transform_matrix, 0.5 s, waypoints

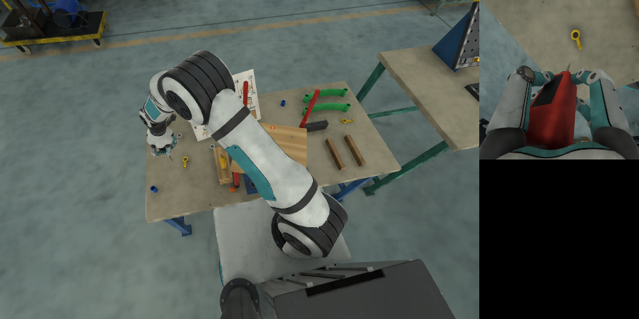R 551 410 241, 13 18 -98, -99 5 -12, 37, tips 0 -27 146, 32 1 146, 3 26 142, -9 24 143, -20 -9 144. Base. Head -12 62. Camera 6 176 1033, 46 -10 -88, -21 -98 0
matrix: -0.032 -0.991 0.127 0.551 -0.982 0.055 0.179 0.410 -0.184 -0.119 -0.976 0.241; gripper: 0.037; thumb: 0.000 -0.027 0.146; index: 0.032 0.001 0.146; middle: 0.003 0.026 0.142; ring: -0.009 0.024 0.143; little: -0.020 -0.009 0.144
base: 0.000 0.000 0.000
head: -0.210 1.082

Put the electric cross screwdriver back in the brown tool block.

matrix: -0.032 -0.991 0.127 0.551 -0.983 0.055 0.178 0.409 -0.183 -0.119 -0.976 0.242; gripper: 0.022; thumb: 0.000 -0.002 0.131; index: -0.006 0.006 0.123; middle: -0.002 0.004 0.129; ring: 0.000 -0.003 0.128; little: 0.008 -0.003 0.126
base: -0.001 -0.067 0.000
head: -0.208 1.082
